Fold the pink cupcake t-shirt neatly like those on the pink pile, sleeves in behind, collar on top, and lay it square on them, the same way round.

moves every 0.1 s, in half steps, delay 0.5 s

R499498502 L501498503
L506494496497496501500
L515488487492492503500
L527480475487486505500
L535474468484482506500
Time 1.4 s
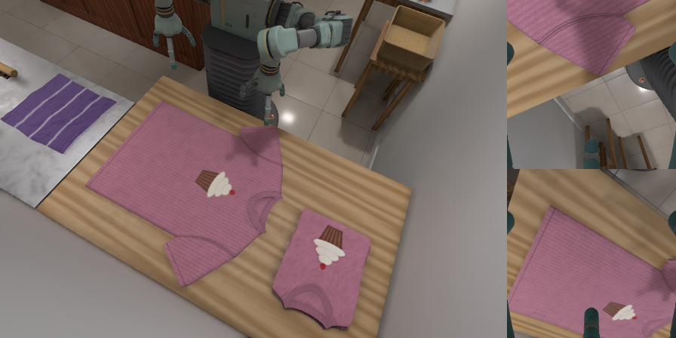C563 R434681466500600500591500459142t500418647i571541647m429541647e386642514 L520680406500600500409500541142t500582647i571459647m429459647e575636448

L542470463481478507500
R500498504 L545468457479476507500
L549466453477476507500
L553464450476474508500
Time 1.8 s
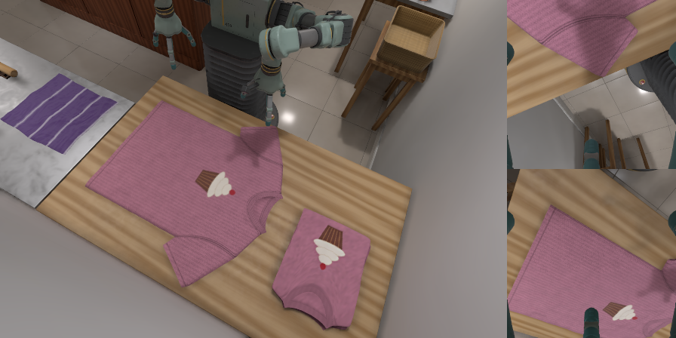C563 R434681466500600500591500459142t500418647i571541647m429541647e386642514 L522679404499600497407500538142t500582647i571459647m429459647e576636449

L555460446474472508500
L557460446473470509500
L559458442471468508500
L562458441471468510500
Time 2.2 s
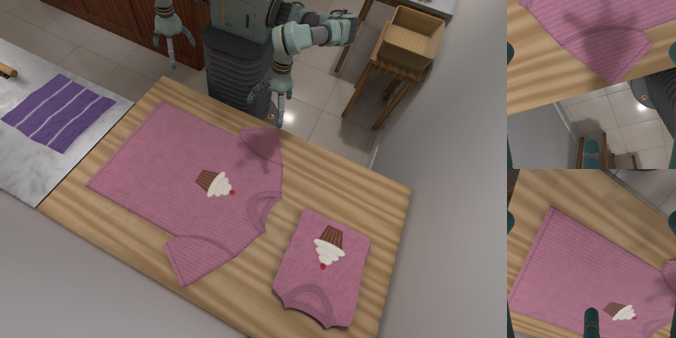C563 R434681466500600500591500459142t500418647i571541647m429541647e386642514 L529674397496599486403500525142t500582647i571459647m429459647e581636451

L563456439471468510500
L563456439471468510500
L563458439471466510500
L561458438471466510500
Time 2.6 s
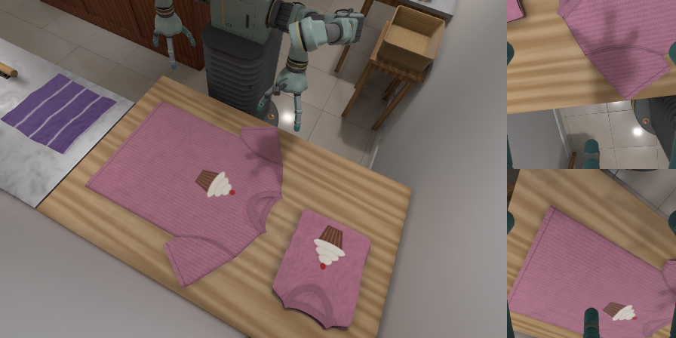C563 R434681466500600500591500459142t500418647i571541647m429541647e386642514 L538668387495596471400498510142t500582647i571459647m429459647e586636453

L560458440471466510500
L560458440471468510500
L559460442471470508500
L556462443471470508500
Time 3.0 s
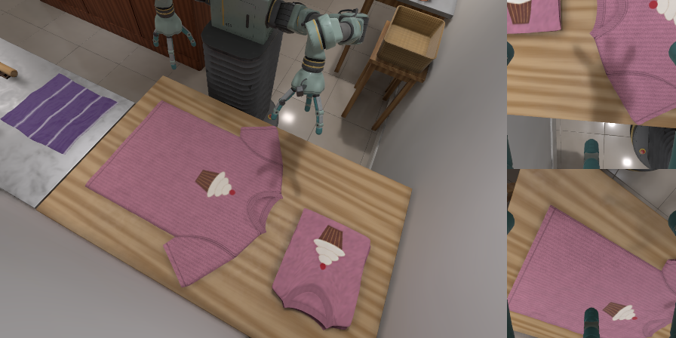C563 R434681466500600500591500459142t500418647i571541647m429541647e386642514 L549661376496589455401492492142t500582647i571459647m429459647e590637454

L553462446472470507500
L549464448474472508500
L547466454477474507500
L542468458479476507500
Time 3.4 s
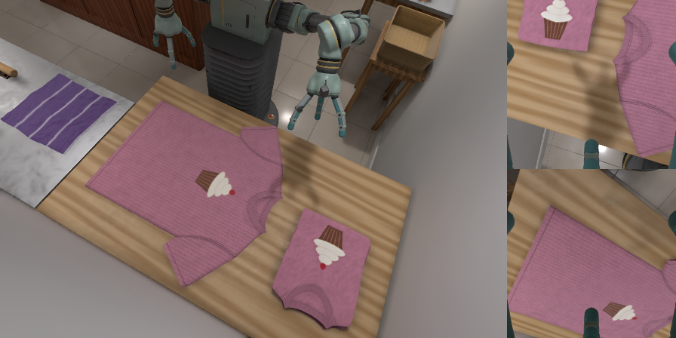C563 R434681466500600500591500459142t500418647i571541647m429541647e386642514 L559655366501581442404484476142t500582647i571459647m429459647e591638455

L539470461480478506500
L534474466481482507500
L525480476487486505500
L514488489492492503500
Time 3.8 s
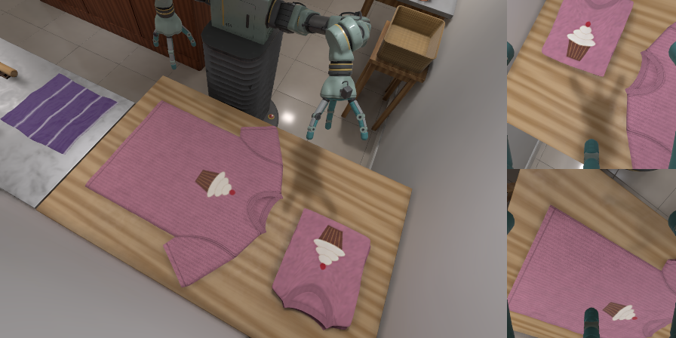C563 R434681466500600500591500459142t500418647i571541647m429541647e386642514 L567650357507573432409477465142t500582647i571459647m429459647e590639454

hold
hold
hold
L498496504
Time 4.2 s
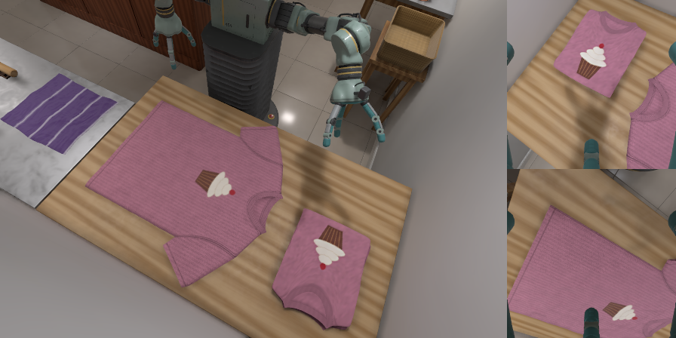C563 R434681466500600500591500459142t500418647i571541647m429541647e386642514 L574646350513566426415469457142t500582647i571459647m429459647e589639453

hold
B500504500
B500515500
B500530500
B500544500
B500553500
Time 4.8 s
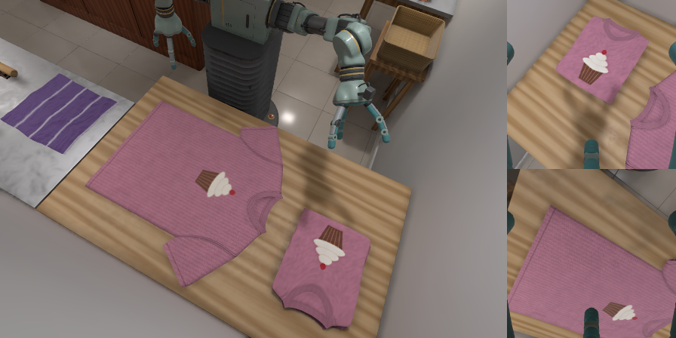C563 R434681466500600500591500459142t500418647i571541647m429541647e386642514 L575645349514564425416467456142t500582647i571459647m429459647e588640452

R512496497 B500556501
B500553501
B500544500
B500531500
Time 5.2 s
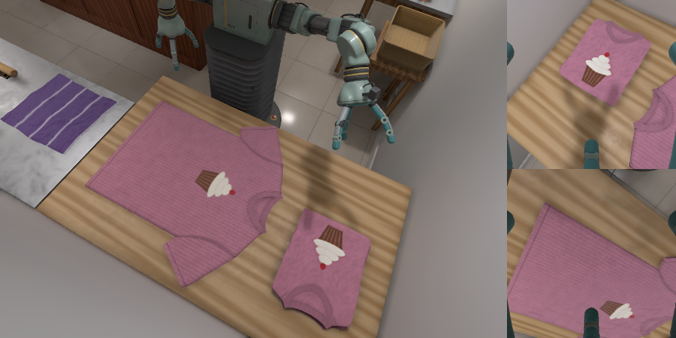C563 R439682464501600500591499459142t500418647i571541647m429541647e391642512 L579644347515564425416468456142t500582647i571459647m429459647e593640450

B500515500
hold
hold
hold
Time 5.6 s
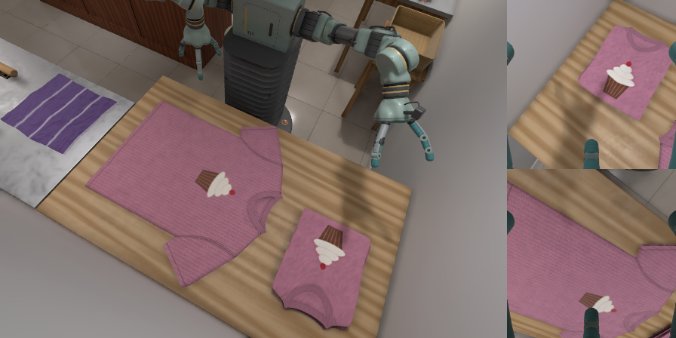C563 R464681453500600501591501459142t500418647i571541647m429541647e415642501 L605646336514565425417467456142t500582647i571459647m429459647e617640440

hold
hold
hold
hold
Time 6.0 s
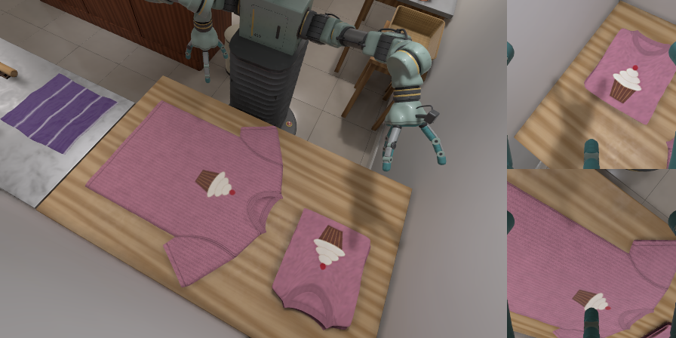C563 R466681452500600500591500459142t500418647i571541647m429541647e417642500 L606644335515564425416468456142t500582647i571459647m429459647e620639438

hold
R489504504500492500500t500502500i498499500m502499500 L489504510502500501500t500497500i498501500m502501500
R485508499500486500500t500511500i491495500m509495500 L483516512506500501500t500489500i490506500m510506500
R478514496500478500500t500512500i490494500m510494500 L478528514508500502500t500488500i490506500m510506500
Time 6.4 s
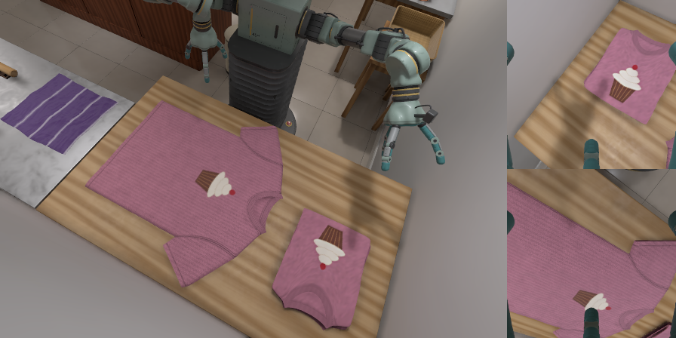C563 R467681452500600500591500459142t500418647i571541647m429541647e418642499 L607645335514565425416467456142t500582647i571459647m429459647e620640438

R471516495500474500500t500511500i491495500m509495500 L472532516511500501500t500490500i490506500m510506500
R467520495500472500500t500507499i491495499m509495499 L467534517513500502500t500493500i491505500m509505500
R464520496498468499500t500506500i491495500m509495500 L464536518513500502500t500494500i490506500m510506500
R462522495500466500500t500505500i491495500m509495500 L461538521514500502500t500495500i490505500m510505500
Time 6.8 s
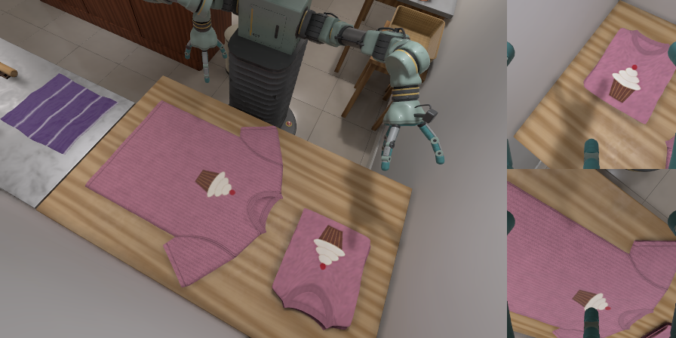C563 R466682452500600500593500462141t500421647i568539647m432539647e418642500 L606646335514565425416468456141t500578647i568461647m432461647e620640438

R461524494500464500500t500506500i490494500m510494500 L459542520514500502500t500494500i490505500m509505500
R459526493500462500500t500507500i490494500m510494500 L458546522516500503500t500493500i490506500m510506500
R457528493500462500500t500508500i490494500m510494500 L456548523516500503500t500492500i490506500m510506500
R454528493498460499500t500508500i496498500m504498500 L455550525516500503500t500492500i496503500m504502500
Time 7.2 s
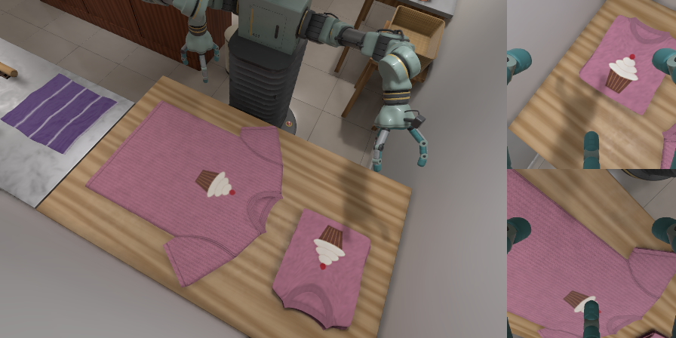C563 R461685450500600501597500476113t500434647i555532647m445532647e416644501 L602652337514570430417470453113t500566647i555468647m445468647e620641437

R452528493498458499500t500508500i496498500m504498500 L453552524518500504500t500492500i496502500m504502500
R452528493498456499500t500508500i497498500m503498500 L450554525518500504500t500492500i497502500m503502500
R451530492499454502500t500508500 L450554525518500504500t500492500
R451532492499454502500t500504500i490494499m510494499 L448556526519500502500t500496499i490506498m510506498
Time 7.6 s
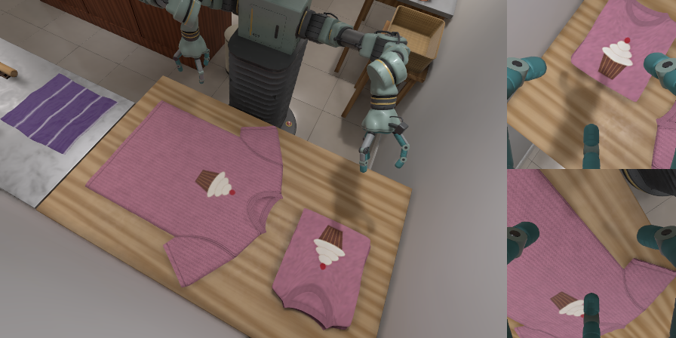C563 R455689449500600501600500497091t500442647i544526647m456526647e413646504 L595660340513576436417472451090t500558647i544475647m456475647e618642436

R449532491499454502500t500502500i499499500m501499500 L448558526519500502500t500498500i499500500m501500500
R448532493500454500500t500507499i491495498m509495498 L448558526521500503500t500498500
R446532492500452500500t500502500i503502500m497502500 L448560526521500503500
R446532492500450500500 L448558526520502505500t500499500m498499500
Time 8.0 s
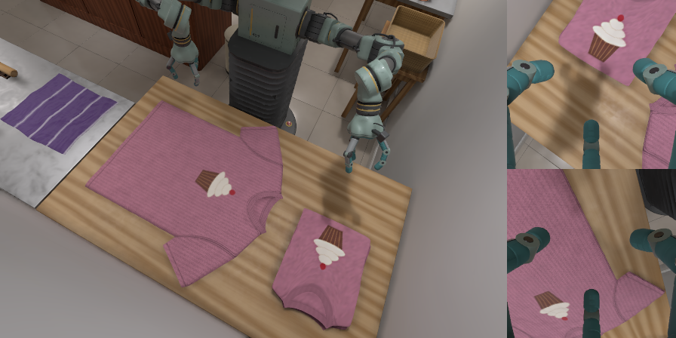C563 R447694447501600500598499521078t500452647i540523647m460523647e410648506 L587669344511582444418475448077t500548647i540477647m460477647e616644434

R447534490500450500500 L447560528520500505500i501500500
R447534490498452499500 L447560528520500505500
R449534491498452499500t500499500 L447560528521500503500
R449532491497452501500 L446560525521500503500
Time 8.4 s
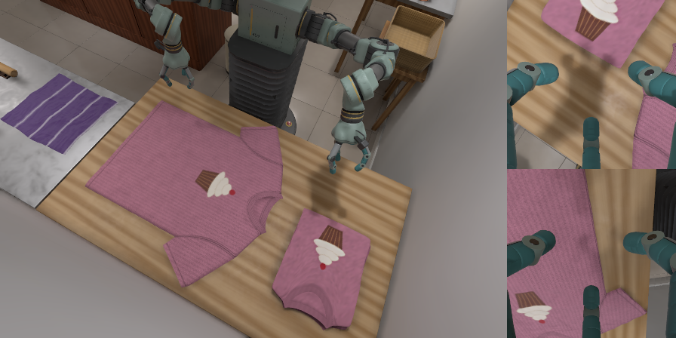C563 R440699445500600500590500543066t500457646i534520646m466520646e408650508 L580678347510587452418479446072t500546647i537478647m462478647e613645432

R449532491499452502500 L448558526521500503500
R449530491499452502500 L448558524518500504500
R451530492500454500500 L450556525518500504500
R451530492500454500500 L453558524518500504500
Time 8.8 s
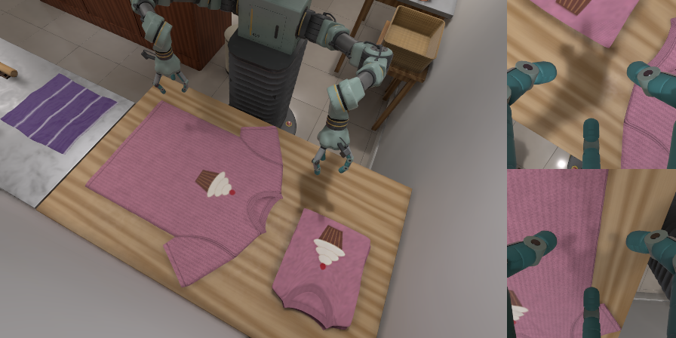C563 R431705443500600500575499566072t500456647i538522646m462522646e406652509 L571688351507592462419483444073t500545647i538478647m461477647e609648429

R452530493500456500500 L453556524518500504500
R453530491499458502500 L453554524518500504500
R455528492499458502500 L456552523516500503500
R457526493500460500500 L456548521516500503500
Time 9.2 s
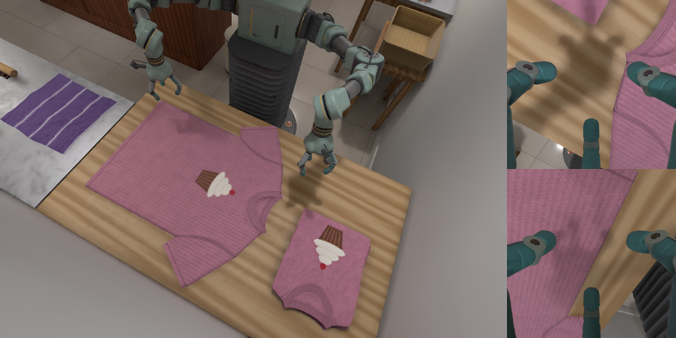C563 R422711441500600500552500585073t500455647i538522646m462522646e405655510 L561700355505596474419489443074t500545647i538478647m461477647e602653426

R461524494500462500500 L459548520514500502500
R463522493498464499500 L461544521514500502500
R465522494498466499500 L464542520514502502500
R467522495498468499500 L466538519514500502500
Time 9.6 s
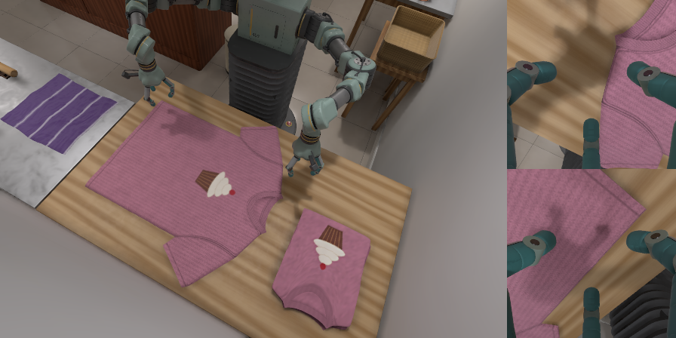C563 R415716439500600500533500594073t500455647i538522646m462522646e405657510 L554708358503598482419492442074t500545647i538478647m461477647e598656424

R469520496500470500500 L470536517513500502500
R471516495499474502500 L472534516510500503500
R476514495499476502500 L476530513508500502500
R486508498 L484518510505500503500
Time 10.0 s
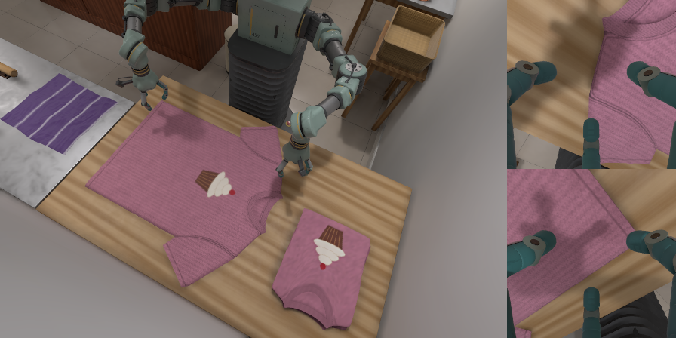C563 R408720438500600500512500599073t500455647i538522646m462522646e404659509 L547716362502600491419496441074t500545647i538478647m461477647e593660422

L492508507
hold
R501498503
hold
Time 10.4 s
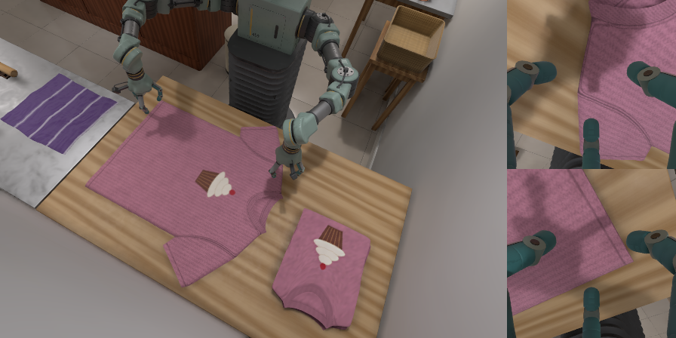C563 R403724437500600500495500600073t500455647i538522646m462522646e405661508 L542723364501600498419499441074t500545647i538478647m461477647e587664421

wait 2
R501496503
R503494504 L502496505
L504494506
hold
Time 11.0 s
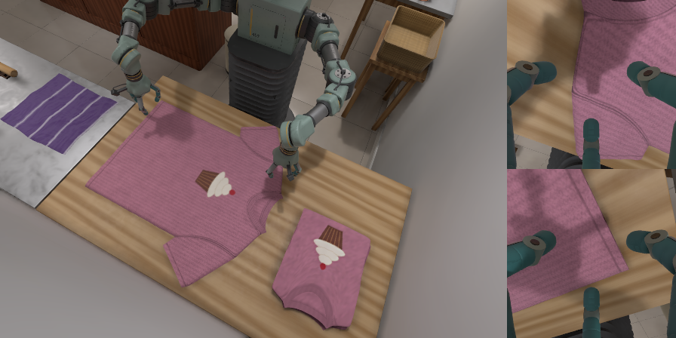C563 R401725436500600500490500599073t500455647i538522646m462522646e405662507 L541725365500600500419500441074t500545647i538478647m461477647e585666420

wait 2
L501498503
hold
R501502503 L501504503
R498512504 L504514502500502500500
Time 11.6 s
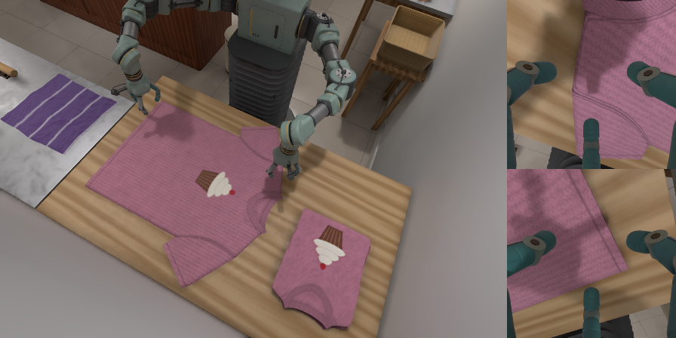C563 R401725436500600500490500600073t500455647i538522646m462522646e405662507 L541724365500600500419500441074t500545647i538478647m461477647e586665420

R493526505 L507528499
R490540506500502500500 L510540498500504500500
R486548506 L512550497
R486552506500504500500 L512554497500504500500
R484554506500504500500 L512556497500504500500
R486552506500504500500 L512556497500504500500
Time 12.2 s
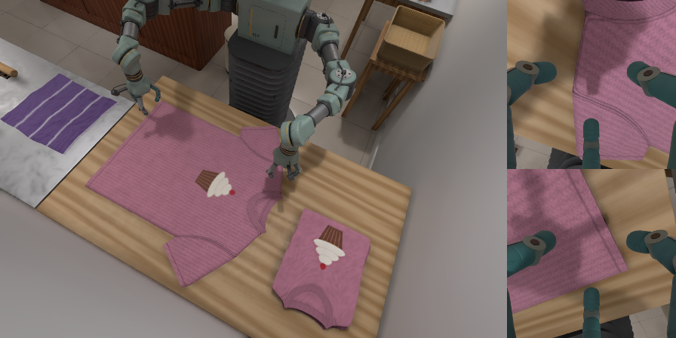C563 R401727436500600500490500599073t500455647i538522646m462522646e404663508 L541726365500600500419500442074t500545647i538478647m461477647e586667420

R487550505500504500500 L512552497500504500500
R488544506 L512546497
R491532505 L510534498500502500500
R496518505
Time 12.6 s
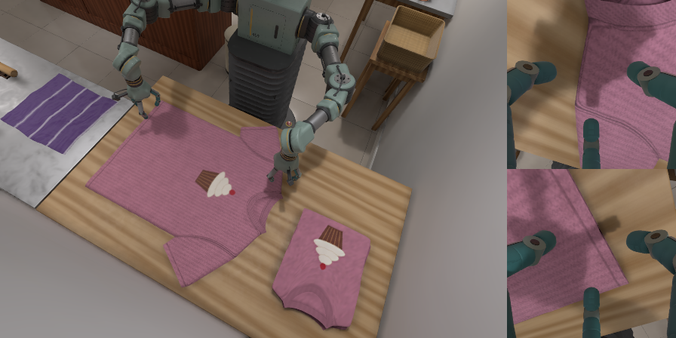C563 R399734437500600500491500600073t500455647i538522646m462522646e404666508 L543734364500600500418500443074t500545647i538478647m461477647e587670420

hold
hold
R503498504
hold
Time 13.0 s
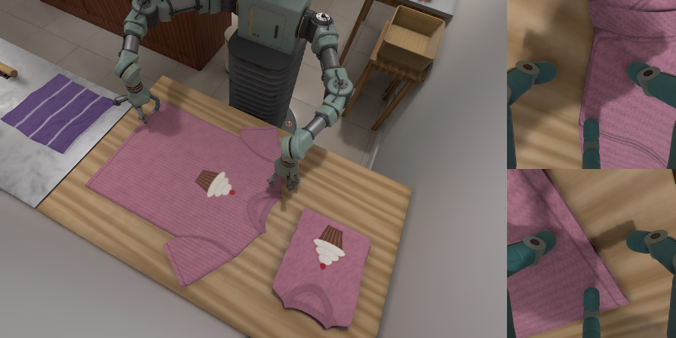C563 R397742437500600500493500600073t500455647i538522646m462522646e403672507 L544742363500600500417500445074t500545647i538478647m461477647e587675420

hold
R502500501 L501500503
R502504501 L501504503
R502506501500502500500 L501506503
R504508502 L501506503
R504508502 L500506504
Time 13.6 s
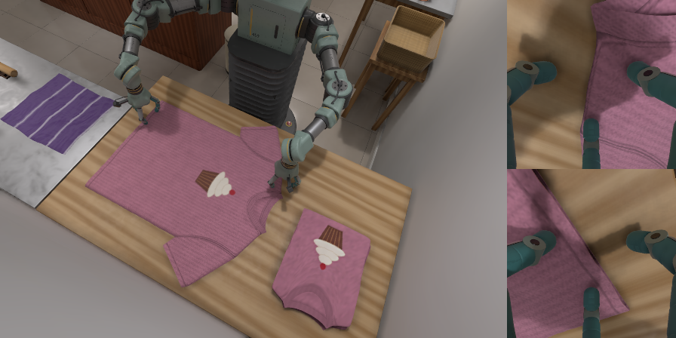C563 R396744438500600500493500600073t500455647i538522646m462522646e403673508 L545744363500600500416500445074t500545647i538478647m461477647e587677419

R504506502 L500506504
R502504501
hold
Rm498500500 Lm499500500
R501504503501500503500m498500501
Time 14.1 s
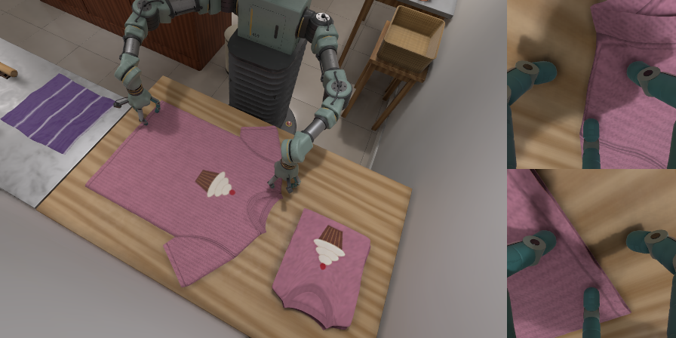C563 R396746437500600500494500600073t500455647i538522646m462522646e403674507 L545746363500600500416500445074t500545647i538478647m461477647e587678419

hold
L503502504
hold
Rt500505500i496498500m503497500 L501502503t500495500i496503500m504503501
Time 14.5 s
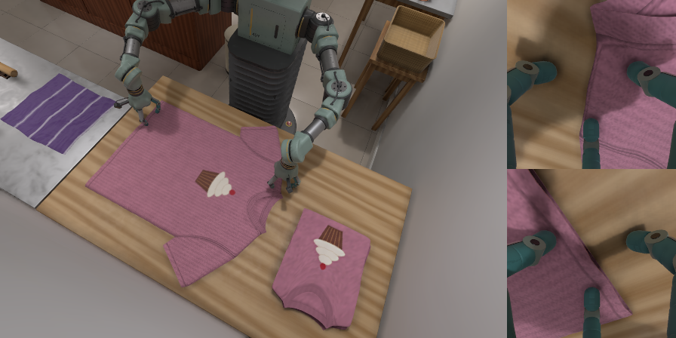C563 R396746437501600500494500600073t500455647i538522646m462523646e403674507 L545746363500600500417500445073t500545647i538478647m462478646e587678419

R504504502m504497500 L500502504
L498502504i495503500m504503500
R504504500t500505500i496497500m504497500 L498502504t500495500i495502500m504503500
R504504500t500505500i496497500m504497500 L498502504t500495500i495502500m505503500
R504504500t500505500i496497500 L497502505t500495500i495503500
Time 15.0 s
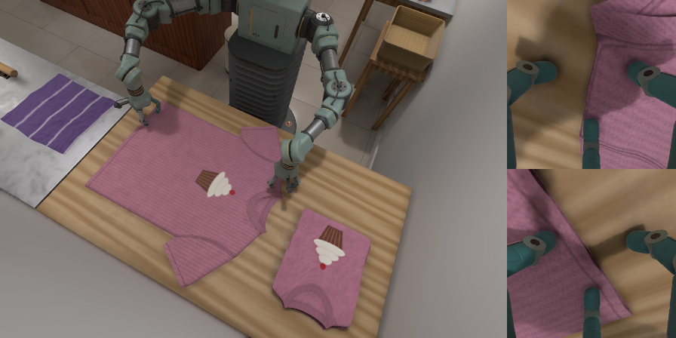C563 R396746437500600500494500600073t500455647i538522646m462523646e403674507 L545746363500600500416500445073t500545647i538478647m462478646e587678419

Rt500505500i496498500m503497501 Lt500495500i495503500m504503500
R505504503t500505500i496498500m503497501 L497502505t500495500i495503500m504503500
R505504503t500505500i496498500m503497500 Lt500495500i495503500m504503500
R506504501t500505500i496498500m504497500 L497502505t500494500i495503500m504503500
